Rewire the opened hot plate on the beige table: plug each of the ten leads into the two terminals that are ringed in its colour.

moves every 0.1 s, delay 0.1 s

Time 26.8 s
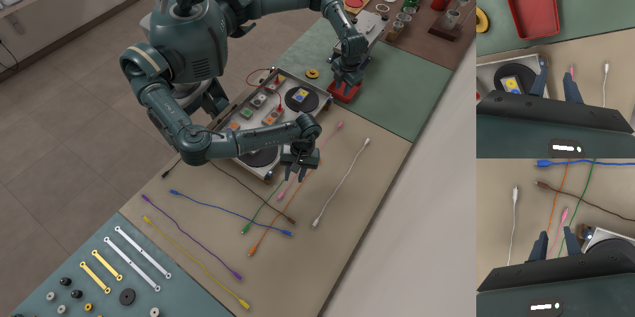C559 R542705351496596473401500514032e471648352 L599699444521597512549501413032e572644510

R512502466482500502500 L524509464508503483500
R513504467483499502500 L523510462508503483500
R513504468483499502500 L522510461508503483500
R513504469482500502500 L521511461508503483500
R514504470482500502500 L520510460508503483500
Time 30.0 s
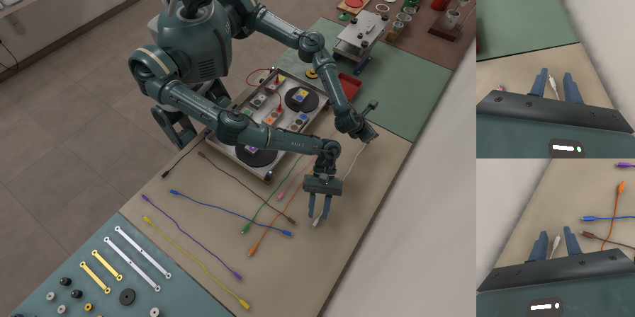C559 R559716326490564424401500514032e492664375 L624717413570564531541500409032e560664463

hold
L500499500
hold
hold
hold
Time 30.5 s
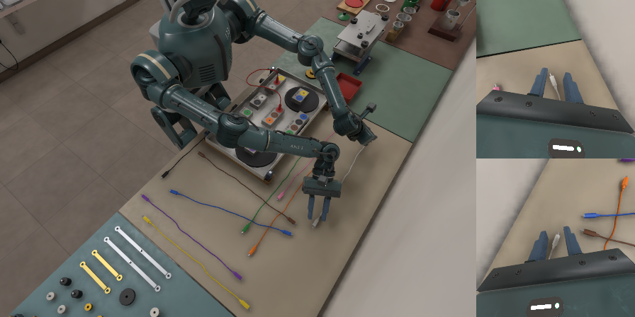C559 R559717326490564424401500513032e492665375 L624718412570564531541500409032e560665463

R502504500500500500497 L500505499500500500497
R504509500 L501510498
R506514501500500499500 L501515497
R506516501 L502517497
R504516501 L501518498
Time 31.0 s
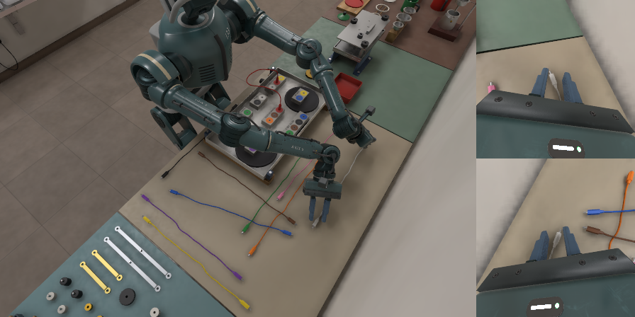C559 R561722326490564424401501514029e495670380 L624723412570564531541500409029e557669461

R501514500 L500515499
R500511500 L500511499
R500508500 L500507499
hold
hold
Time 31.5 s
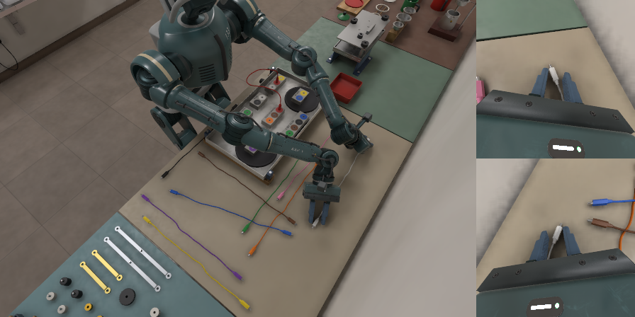C559 R562727326490564424401501514029e496674383 L624729411570564531540500409029e555673459

L500503500500500501500
R501504500501500500471 L500503500500500501471
hold
hold
hold
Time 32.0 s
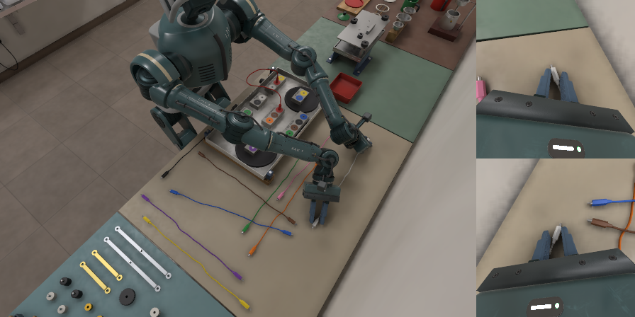C559 R562727326490564424401501514014e496674384 L624729411570564531540500409010e555673459

hold
hold
hold
hold
R500503500500500500510
R500501500500500500506
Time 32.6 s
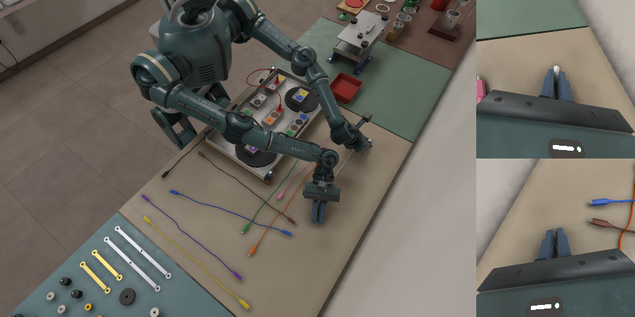C559 R562727326490564424401501514013e496674384 L624729411570564531541500409009e555673459

R500501501
R501500503
R501500504501500500500
R501500504
R501502502
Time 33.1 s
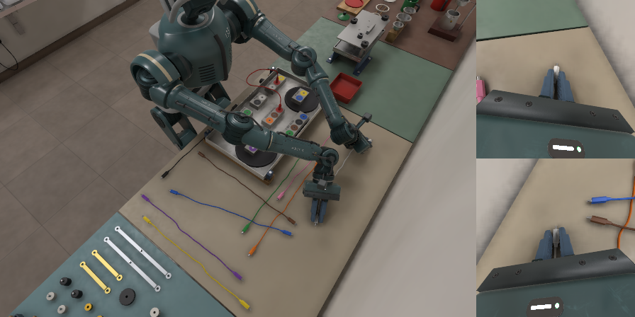C559 R562727327490564424401501514015e496673383 L624729411570564531541500409009e555673459

R501504500
hold
hold
R500504500501500500484
hold
hold
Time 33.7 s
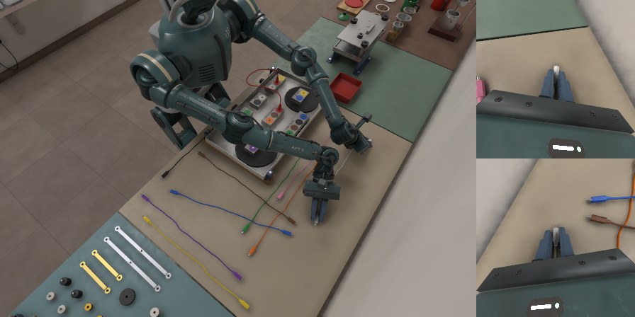C559 R562727328490564424401501514010e496674384 L624729411570564531541500409009e555673459

hold
hold
hold
R501499501503500499500 L500497500499500503500
R501492502507500499500 L498491500497500506500
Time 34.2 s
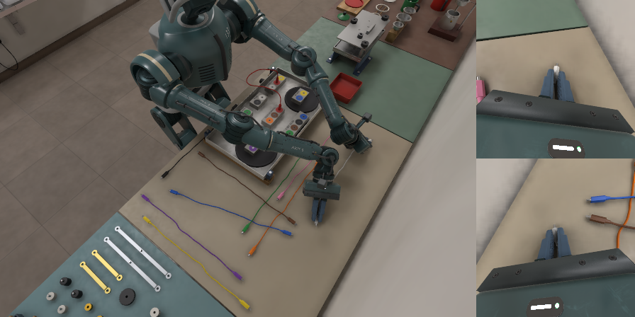C559 R562727328490566425401501514009e496673383 L624728411569565531540500409009e556672459

R499484505511500499500 L493482504495500511500
R496479511515501498500 L487476509494501515500
R493483517518501497500 L479475516494501517500
R491489522519501497500 L471476522493501517500
R490491525519502497500 L466476525493502518500
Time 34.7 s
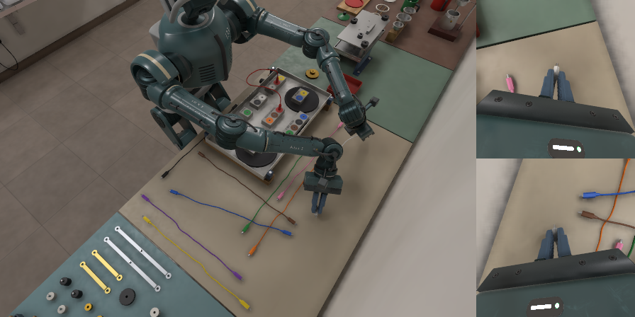C559 R559719336493585447401501515009e489663371 L615716417550584521539500408009e568661477

R489492528519502498500e485491481 L465477526493502519500e517484544
R488493529519502497500e484492483 L465477526494502519500e512485541
R488493530519503497500 L464477527494502519500
R487493532519503497500 L464476527494502519500
R486493534519503497500 L464475527494502518500
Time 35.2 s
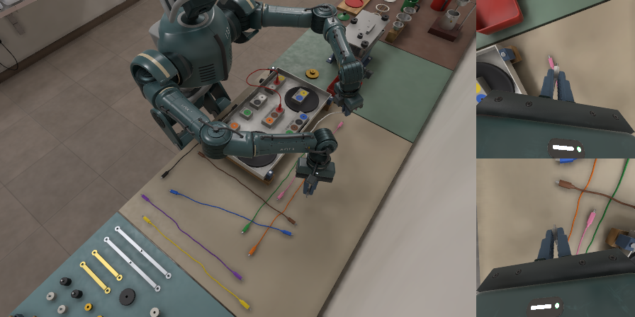C559 R553714352497598480402501520009e480660361 L595703431519598507535500406009e575655501

R485493537518503496500 L463474527494503518500
R485493539518503496500 L464473526495503519500
R484492542518504497500e481506487 L465473526495504518500e499496529
R483492544517504497500e481506488 L465473525495505517500e498496527
R482492546516504496500e481509489 L466472525496505517500e497497524
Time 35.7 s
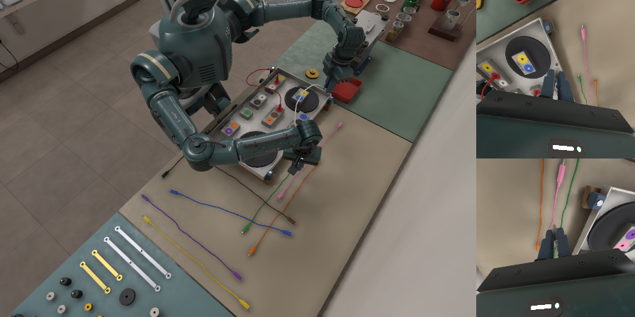C559 R545709374505599513403501526009e469663353 L576688445487599495528499404009e575654519

R482492547515505496500e481510490 L468473523497505516500
R482493548514505496500 L471474521498505514500
R482493548512505496500 L473475520498505512500
R482493548511505497500 L475476519498506511500
R482492548510505497500 L476478517499506511500
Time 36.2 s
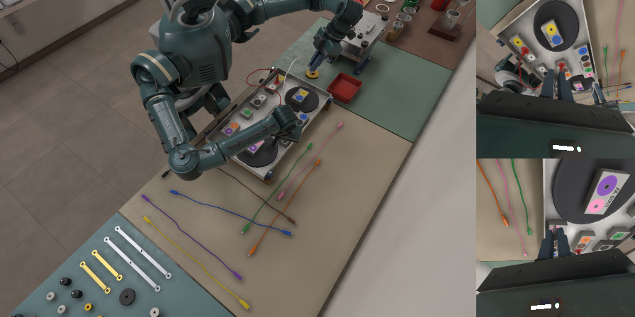C559 R535705401515592536406501535009e460669349 L560674456463592493519500402009e573653528

R482493549509506497500e496504499 L478482516499506510500
R482493549508506497500e499503500 L479486515499506508500
R482493548507505497500e502503501 L480491514500506507500
R482493547507505497500 L481496513500506507500
R482493547506506497500 L482501513500506507500
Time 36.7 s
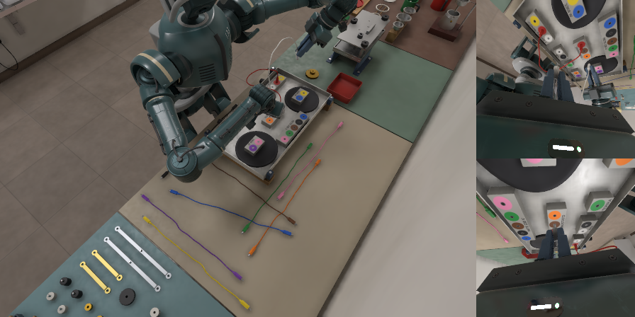C559 R526701425524586545410501544009e460671349 L549667464449586496508500400009e572653532

R482492547505506497500 L483506513500506506500
R484491543506506497500 L485515511500507506500
R486491536506508497500 L487525509500508507500e497510511
R491491523506508498500 L492538505500509506500
R496491510505508498500 L496546503500509505500
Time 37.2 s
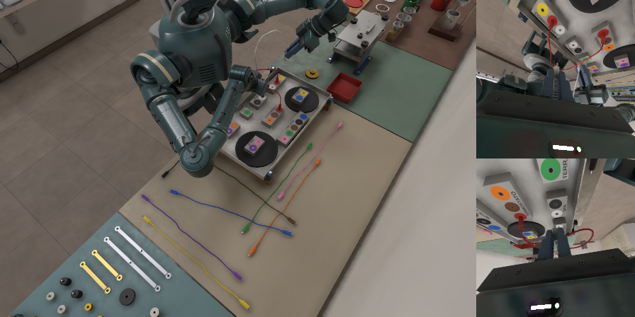C559 R517696448536579550418501557009e468671354 L541678470438579505493500400009e571659538

R501497505503506498500 L496548501500506504500
R504504505 L494544500
R507513509501501500500 L488537502500501500500
R510519512 L485528502
R509516511 L487519502
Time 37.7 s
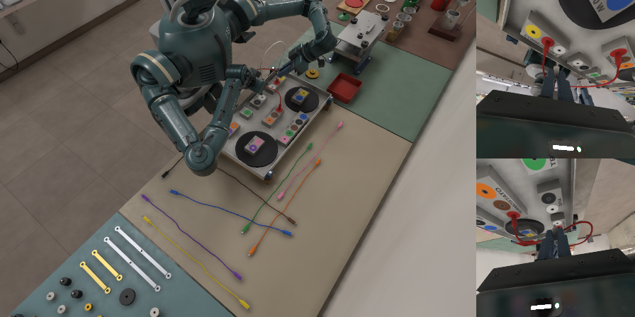C559 R519700453540576551421500562009e472675356 L535701471436576509486500401009e570668540

R506511508 L491511501
R502506504 L495505500
hold
hold
hold
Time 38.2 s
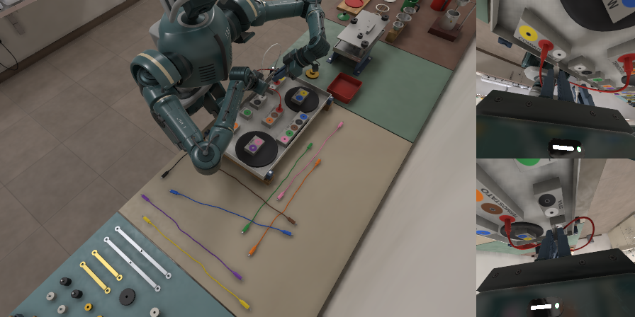C559 R521703455540576551422500562009e474677358 L533704471436576509487500401009e569669540

hold
R501505498 L500502500500499500500
R501511498500499500500 L501504499499499500500e499498503
R500512499 L501507499e499499502
R500511499 L500509499e500501500
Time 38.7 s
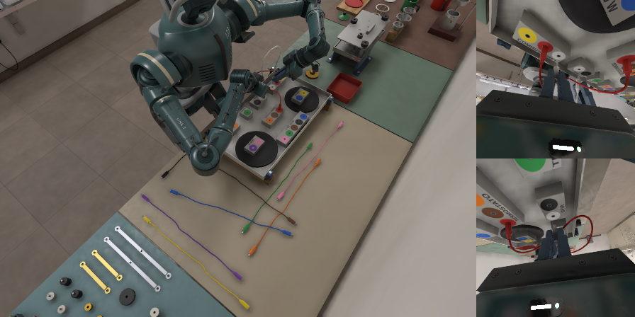C559 R521707454540576551421500561009e472679358 L533705471436576507488499401009e569668541

R500509500 L500510500
R500508500 L500508500
R500508500e499501500 L500508500
R500509500 L500509500
R500511500 L500512500
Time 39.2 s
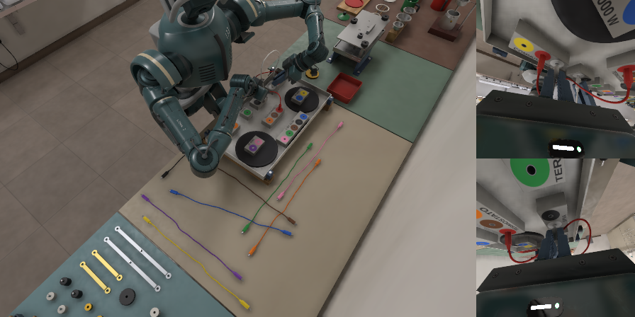C559 R521711454540576551421500561009e471681358 L533710471436576508487499401009e569670541

R500514499 L500515500
R500513500 L500513500
L500510500
hold
hold
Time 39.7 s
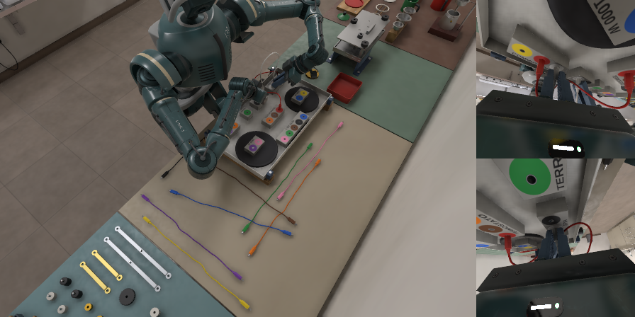C559 R521713454541575552421501561009e470683357 L533712471435575508487499401009e569671541

R500505499499500502500 L500504500500500499500
R500501499500500501500 L500501500500500500500
R500500499 L500500500
R500500499500500500510 L500500500500500500510
R500500499500500500507 L500500500500500500507
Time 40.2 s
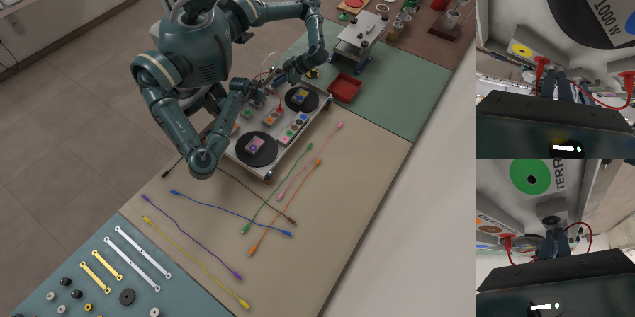C559 R521713454541575552421501561013e469683357 L533712471434575508487499401012e569671541

hold
hold
R500499500 L501499500
R498496498 L503496500
R496492495 L507492499
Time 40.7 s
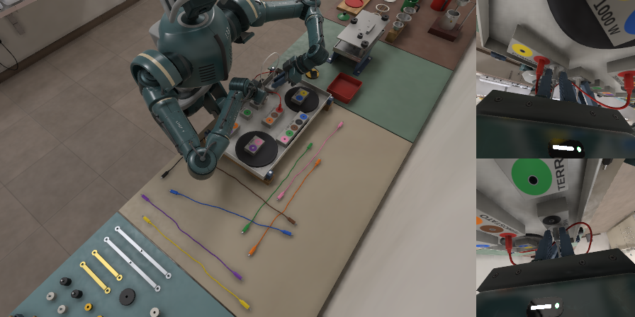C559 R521712454541575552421501561016e469682357 L533711471434575508487499401016e569671541

R492486489 L513485498
R488480485 L518478497
R488479484 L519471498
R490482487 L516466498
R494489492499501501500 L510460499500500498500e504482492
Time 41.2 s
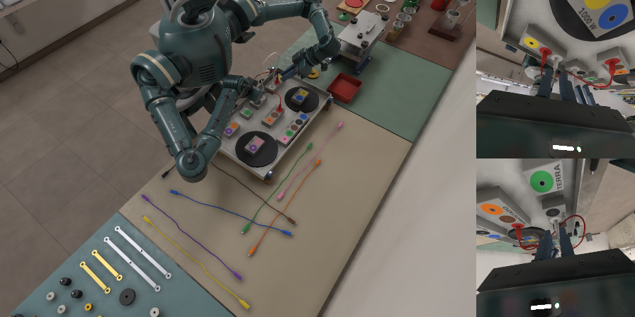C559 R516703447541575552421501561016e463677352 L541700470434575508488499401016e570668539

R498496496497504503516 L505454500500501496516
R499500499495508505500 L502450500500503493500
R499503500493510506500 L501451499499504491500
R498505498492512507500 L503456493498504489500
R497505495492513508500 L506464484498504489500e505475474
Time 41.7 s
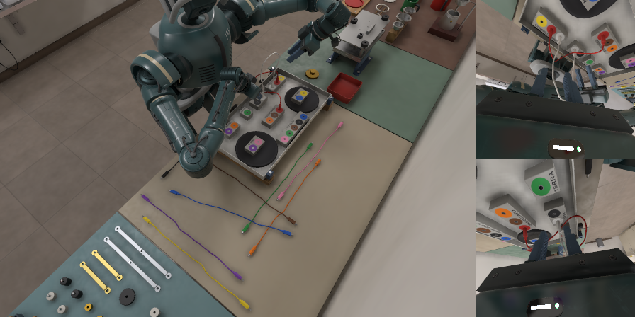C559 R514702446541583538431501573032e470670354 L544671468447584509483499402032e573655531

R494505491492513509500 L510479471498504489500e504472469
R492505489493513510500 L514495462498504489500e501470469
R492504488494512509500 L516506458498504489500e498471471
R492504489495511508500 L516512461497503490500e498482472
R493503492496508507500 L512511471497502493500e498489480
